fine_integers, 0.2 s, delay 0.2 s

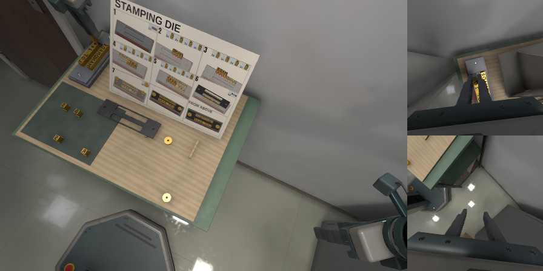R 511 -475 205, 0 1 -100, 61 -79 0, 50. L 753 392 97, 12 -12 -98, -4 -99 12, 15. Base. Camera 381 -155 717, 35 7 -94, 46 -88 10
51134,-47500,20531,-29661,-10186,-76,5001,75311,39202,9678,30160,-552,1920,1498,0,0,0

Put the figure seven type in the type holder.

51105,-47489,20542,-29652,-10184,-81,5001,76479,39396,9166,30210,856,2125,0,-2,0,1
